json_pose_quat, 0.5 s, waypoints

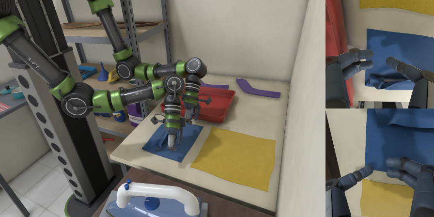R 518 -15 17, 2 -3 -100, -23 97 -4, 23, tips 0 -20 129, 12 19 130, -12 19 130. L 518 157 17, 0 -4 -100, 2 -100 4, 22, tips 0 20 130, 12 -19 130, -12 -19 131. Base. Camera 828 -572 592, -45 72 -53, 88 47 -11
{"right": {"position": [0.518, -0.015, 0.017], "rotation": [0.009, -0.114, 0.993, -0.018], "gripper": 0.023, "thumb": [0.000, -0.020, 0.129], "index": [0.012, 0.019, 0.130], "middle": [-0.012, 0.019, 0.130]}, "left": {"position": [0.518, 0.157, 0.017], "rotation": [0.021, 1.000, 0.012, -0.002], "gripper": 0.022, "thumb": [0.000, 0.020, 0.130], "index": [0.012, -0.019, 0.130], "middle": [-0.012, -0.019, 0.131]}, "base": [0.000, 0.000, 0.000]}

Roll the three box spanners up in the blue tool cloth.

{"right": {"position": [0.553, -0.019, 0.021], "rotation": [0.003, -0.013, 1.000, -0.023], "thumb": [0.000, -0.021, 0.129], "middle": [-0.012, 0.020, 0.130]}, "left": {"position": [0.555, 0.160, 0.022], "rotation": [0.021, 1.000, 0.012, 0.000], "thumb": [0.000, 0.020, 0.129], "index": [0.012, -0.020, 0.130]}}
